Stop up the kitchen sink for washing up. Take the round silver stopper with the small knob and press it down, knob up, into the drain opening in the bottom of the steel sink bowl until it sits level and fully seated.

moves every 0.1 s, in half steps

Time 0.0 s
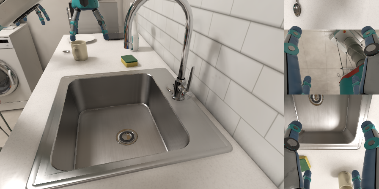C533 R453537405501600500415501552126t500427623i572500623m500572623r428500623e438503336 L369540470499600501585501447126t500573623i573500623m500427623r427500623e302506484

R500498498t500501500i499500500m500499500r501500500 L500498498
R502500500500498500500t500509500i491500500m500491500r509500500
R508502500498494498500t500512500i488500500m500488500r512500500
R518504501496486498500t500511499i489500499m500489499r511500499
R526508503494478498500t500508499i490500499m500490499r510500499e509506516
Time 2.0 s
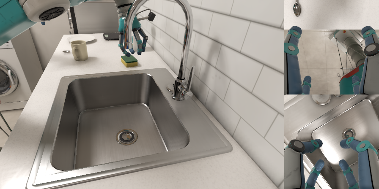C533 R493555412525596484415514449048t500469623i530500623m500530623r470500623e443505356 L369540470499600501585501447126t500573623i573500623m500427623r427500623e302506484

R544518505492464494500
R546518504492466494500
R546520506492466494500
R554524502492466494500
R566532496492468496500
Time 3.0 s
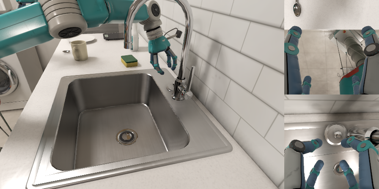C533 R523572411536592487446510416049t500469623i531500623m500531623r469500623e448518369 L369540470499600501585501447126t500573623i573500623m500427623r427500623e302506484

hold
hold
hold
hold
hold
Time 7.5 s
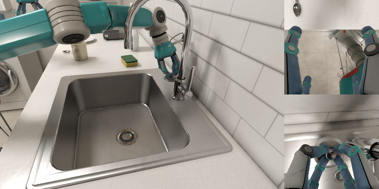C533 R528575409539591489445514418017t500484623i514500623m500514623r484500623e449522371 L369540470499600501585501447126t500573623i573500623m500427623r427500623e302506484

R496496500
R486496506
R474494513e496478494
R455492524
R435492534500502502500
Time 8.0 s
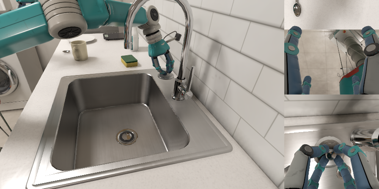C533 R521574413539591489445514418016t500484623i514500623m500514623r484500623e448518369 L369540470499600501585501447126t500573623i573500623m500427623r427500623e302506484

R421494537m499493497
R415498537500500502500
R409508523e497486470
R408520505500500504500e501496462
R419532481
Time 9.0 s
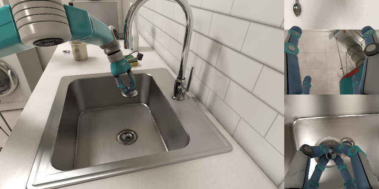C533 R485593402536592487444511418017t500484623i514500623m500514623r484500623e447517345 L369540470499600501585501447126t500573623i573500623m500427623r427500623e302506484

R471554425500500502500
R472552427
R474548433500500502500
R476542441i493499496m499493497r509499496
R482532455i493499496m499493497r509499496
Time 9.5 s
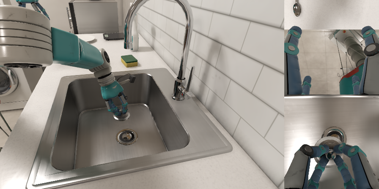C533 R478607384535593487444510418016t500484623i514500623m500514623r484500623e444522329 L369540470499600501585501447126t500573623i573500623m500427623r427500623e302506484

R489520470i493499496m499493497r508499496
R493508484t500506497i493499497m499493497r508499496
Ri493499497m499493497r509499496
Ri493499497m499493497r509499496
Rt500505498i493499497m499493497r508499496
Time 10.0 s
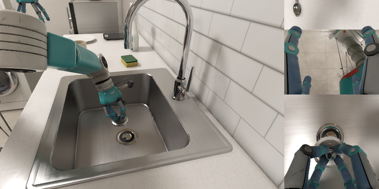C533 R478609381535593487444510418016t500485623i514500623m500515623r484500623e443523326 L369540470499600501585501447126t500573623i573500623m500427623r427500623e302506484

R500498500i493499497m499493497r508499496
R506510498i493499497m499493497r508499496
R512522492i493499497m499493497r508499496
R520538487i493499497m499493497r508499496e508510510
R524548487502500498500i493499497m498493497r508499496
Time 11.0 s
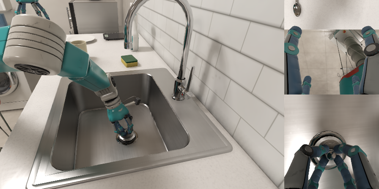C533 R484627378536593488444511418016t500484623i514500623m500514623r484500623e447527333 L369540470499600501585501447126t500573623i573500623m500427623r427500623e302506484

R500514498i494499497m498493497r509499496
R498510498i494499497m498493497r509499496
R498508500t500506497i494499497m498493497r509499496
R500504500i494499497m498493497r509499496
Ri494499497m498493497r508499496
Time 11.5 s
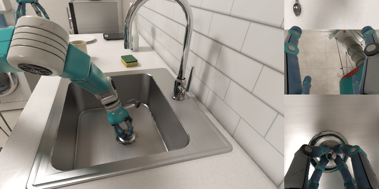C533 R484629378536593489444512418016t500485623i514500623m500515623r485500622e448528335 L369540470499600501585501447126t500573623i573500623m500427623r427500623e302506484

Rt500505498i494499498m498493497r508499497
Ri494499498m498493497r507499497
Ri494499498m498493497r507499498
R500502498i494499498m498493497r507499498
R500506498i494499497m499493497r506499497
R500506498i493499497m499493497r506499498 L500498500
hold
R500504498i493499497m499493497r504499499
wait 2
R500500498t500506497i492499496r503499499
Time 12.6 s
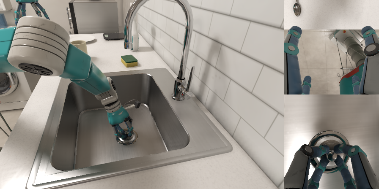C533 R484630378536593489444512418016t500485623i515500623m500514623r487500621e448528335 L369540470499600501585501447126t500573623i573500623m500427623r427500623e302506484

R500498498t500504498i494499497m499494497r502499499
Rt500501499i498500499m500498499r501500500
Rt500499500i501500500m500501500r499500500
R500496498t500498500i503500500m500502500r498500500
R500494498t500499500i501500500m500501500r499500500
Rt500498500i502500500m500502500r498500500
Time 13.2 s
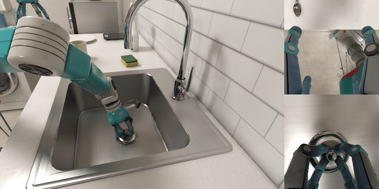C533 R484629378536593489444511418020t500483623i517500623m500516623r486500621e448528335 L369540470499600501585501447126t500573623i573500623m500427623r427500623e302506484

R498490500t500496500i504500500m500504500r495500501
R498478500t500493500i508500500m500508500r489500501
R496466500t500497500i505500500m500505500r490500501
R490452502t500490500i511500500m500511500r483500500
R486440504t500488500i512500500m500512500r483500500
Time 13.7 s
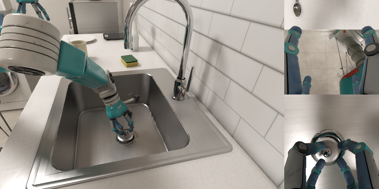C533 R483621378536593489444512418039t500473623i526500623m500526623r470500622e446526330 L369540470499600501585501447126t500573623i573500623m500427623r427500623e302506484

R476428507r491500500
R466418509r498500501
R458412511m500503500
R456410513
R458416513r501500500
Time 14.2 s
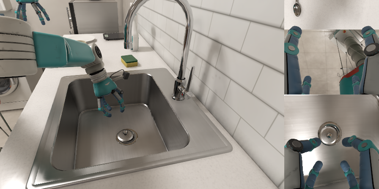C533 R473598381536593489444512418055t500466623i534500623m500534623r465500623e440524320 L369540470499600501585501447126t500573623i573500623m500427623r427500623e302506484

R462428511
R472446509
R482464505
R492480502
hold
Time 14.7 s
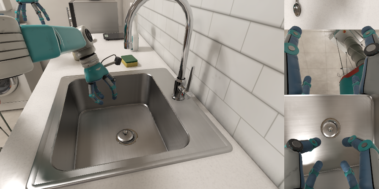C533 R468587383536593489444511418055t500466623i534500623m500534623r465500623e438523318 L369540470499600501585501447126t500573623i573500623m500427623r427500623e302506484

hold
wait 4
R500500500
hold
hold
hold
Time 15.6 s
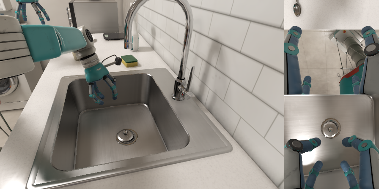C533 R468588383536593488444511418055t500466623i534500623m500534623r465500623e438523318 L369540470499600501585501447126t500573623i573500623m500427623r427500623e302506484

R502508496502500500500i498500500m500498500r502500500
R506520494504498500500t500504499i493500498m500493498r507500498
R514536490508498498500t500503500i497500500m500497500r503500500
R520552485510498498500t500502500i497500500m500497500r503500500
R523568483514498500500t500504500i494500499m500494499r506500499
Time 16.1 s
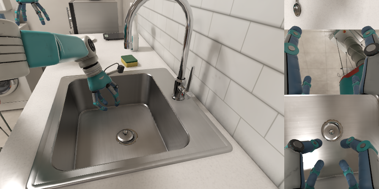C533 R471596381537593494445516418048t500468622i530500623m500530623r469500623e438524316 L369540470499600501585501447126t500573623i573500623m500427623r427500623e302506484

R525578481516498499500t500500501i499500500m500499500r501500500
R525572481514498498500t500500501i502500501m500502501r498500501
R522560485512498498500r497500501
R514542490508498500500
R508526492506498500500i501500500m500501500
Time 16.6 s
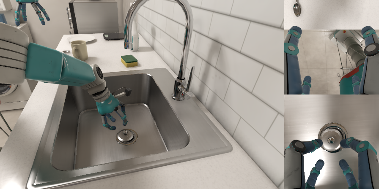C533 R477615378537593505447526419047t500469623i530500623m500530623r470500623e438525317 L369540470499600501585501447126t500573623i573500623m500427623r427500623e302506484

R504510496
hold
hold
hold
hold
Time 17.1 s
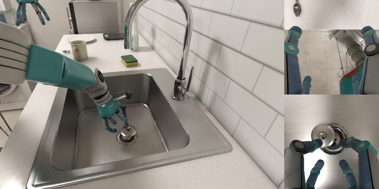C533 R478616378537593507447527419048t500469623i530500623m500531623r470500623e438525317 L369540470499600501585501447126t500573623i573500623m500427623r427500623e302506484

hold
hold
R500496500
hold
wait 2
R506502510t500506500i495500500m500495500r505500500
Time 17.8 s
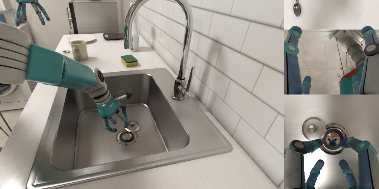C533 R478616378537593507447527419047t500469623i530500623m500530623r470500623e438525317 L369540470499600501585501447126t500573623i573500623m500427623r427500623e302506484

R513506522
R517510529t500506500i495500500m500495500r505500500
R521512535t500502500
R523512539t500505498i494500498m500494498r506500498
R523512537t500501500i497500500m500497500r503500500
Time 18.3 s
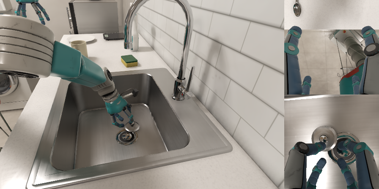C533 R483620387537593506447527419032t500478623i523500622m500523622r477500622e444526327 L369540470499600501585501447126t500573623i573500623m500427623r427500623e302506484

R521514529t500503499i496500499m500496499r504500499e520502545
R517514519500500500500t500505499i494500498m500494498r506500498e515502538
R512514510t500499501i501500501m500501501r499500501
R508516502t500498501m500502501
R506516500t500497501
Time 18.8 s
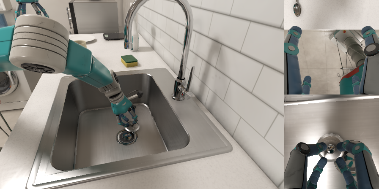C533 R487625391537593506447527419030t500478623i522500623m500522623r478500623e448527335 L369540470499600501585501447126t500573623i573500623m500427623r427500623e302506484

R506516502
R506516500
R506512498
R504506500
hold
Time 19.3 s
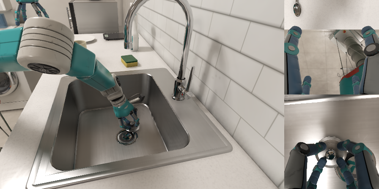C533 R489629392537593506447527419031t500478623i523500624m500522623r477500623e449529338 L369540470499600501585501447126t500573623i573500623m500427623r427500623e302506484

hold
hold
Rt500505500i494500500m500496501r506500500
hold
Rt500505500i494500500m500495500r506500500
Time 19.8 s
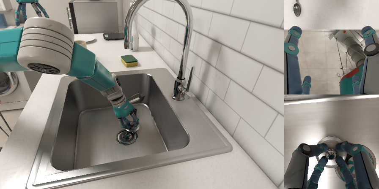C533 R489629392537593506447527419024t500482623i518500624m500519624r482500624e449529338 L369540470499600501585501447126t500573623i573500623m500427623r427500623e302506484

Rt500505500i494500500m500493500r506500500
Rt500505500i494500500r506500500
Rt500502499i493500499r502500499
Rt500504498i494500497m500494497r507500497
Rt500506497i491500495m500491495r510500495
R498494496t500505498i494500496m500494496r508500496
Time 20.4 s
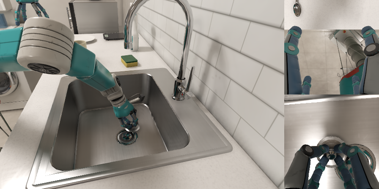C533 R489629392537593506447527419018t500484624i515500624m500516624r484500624e449529338 L369540470499600501585501447126t500573623i573500623m500427623r427500623e302506484

R496486490t500504498
R495476484r507500497
R493470478
R491470478
R493474482
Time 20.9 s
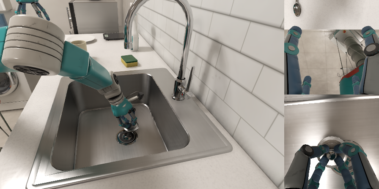C533 R487623387537593506447527419018t500484623i515500623m500516623r485500624e446527331 L369540470499600501585501447126t500573623i573500623m500427623r427500623e302506484

R496482488
hold
hold
hold
R496500488
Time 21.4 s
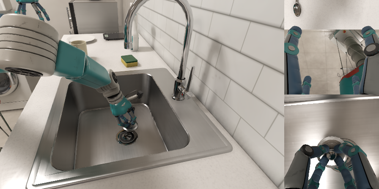C533 R487621386537593506447527419018t500484623i515500623m500516623r485500624e445526329 L369540470499600501585501447126t500573623i573500623m500427623r427500623e302506484

R491502474502502502500
R487508464
R487512462502500502500
R489518474502498502500
R494522486502500502500
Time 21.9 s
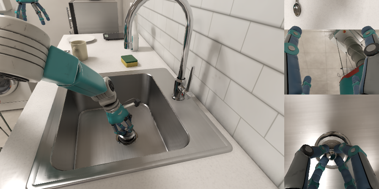C533 R484625378535593508446527420018t500484623i515500623m500516623r485500624e443526324 L369540470499600501585501447126t500573623i573500623m500427623r427500623e302506484

R498520494
R500514498
R500512498
R500508498
R500504500
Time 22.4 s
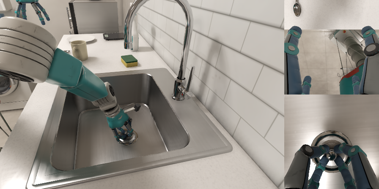C533 R484629378535593508446527420017t500485623i515500623m500515623r485500623e444527326 L369540470499600501585501447126t500573623i573500623m500427623r427500623e302506484

hold
Rt500505498
Ri493499497m499494498r507500497
Ri492499496r508499496
R500498498t500505497
Rt500504498i494500497m500495498r506500497
R500496500t500501499i498500499m500498499r502500499
Rt500499500i501500500m500501500r499500500
Rt500498500i503500500m500503500r497500500
R498494498t500499500i501500500m500501500r499500500
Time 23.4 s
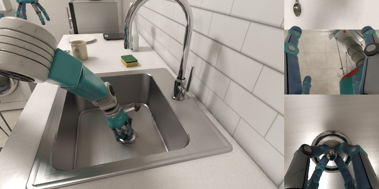C533 R484629378535593508446527420019t500483623i516500623m500516623r484500623e444527326 L369540470499600501585501447126t500573623i573500623m500427623r427500623e302506484

R498492498t500498500i502500500m500502500r498500500
R500490500t500496500i505500500m500504500r495500500
R498480500t500493500i507500500m500508500r493500500
R496468498t500497500i504500500m500505500r496500500
R490452496t500490500i510500500m500511500r490500500
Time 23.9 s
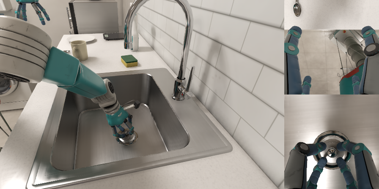C533 R484625378535593508446527420032t500477623i522500623m500523623r478500623e443526323 L369540470499600501585501447126t500573623i573500623m500427623r427500623e302506484

R486440496t500488500i512500500m500512500r488500500
R476428495t500490500
R466420493
R458412491r497500500
R454408490
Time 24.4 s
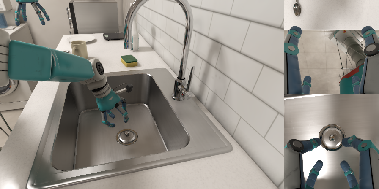C533 R476605376535593508446527420055t500466623i534500623m500534623r467500623e433523310 L369540470499600501585501447126t500573623i573500623m500427623r427500623e302506484

R458416489e458504453
R462428491500500500500
R472446493
R482464495
R492482498
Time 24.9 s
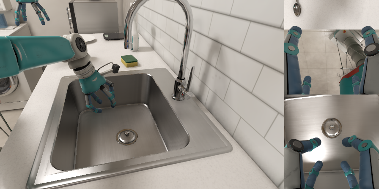C533 R467588374535593508446527420055t500466623i534500623m500534623r466500623e424524302 L369540470499600501585501447126t500573623i573500623m500427623r427500623e302506484

hold
hold
hold
hold
hold
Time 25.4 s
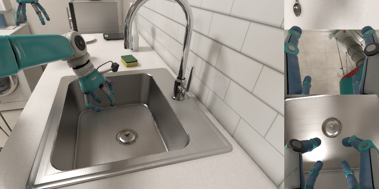C533 R467588374535593508446527420055t500466623i534500623m500534623r466500623e424524302 L369540470499600501585501447126t500573623i573500623m500427623r427500623e302506484

hold
hold
hold
hold
hold
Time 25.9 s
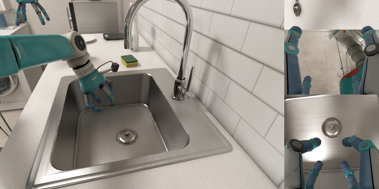C533 R467588374535593508446527420055t500466623i534500623m500534623r466500623e424524302 L369540470499600501585501447126t500573623i573500623m500427623r427500623e302506484

done
